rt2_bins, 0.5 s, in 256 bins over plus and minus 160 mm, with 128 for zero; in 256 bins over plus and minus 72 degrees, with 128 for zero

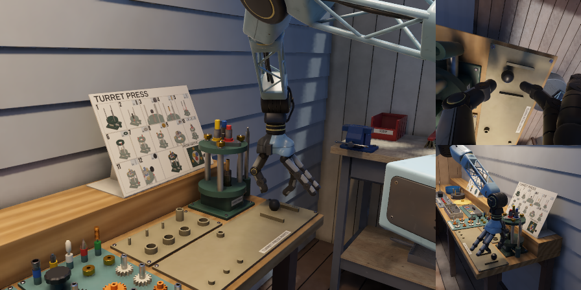R 801 -104 75, -4 -2 -100, -82 -57 5, 48, tips 0 -37 176, 30 122 159, 0 34 178, -30 125 157. Camera -99 604 488, 85 -47 -24, -48 -88 2

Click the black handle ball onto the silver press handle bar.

0 127 128 101 128 128 128 175 128 128 128 128 128 128 128 128 128 128 128 128
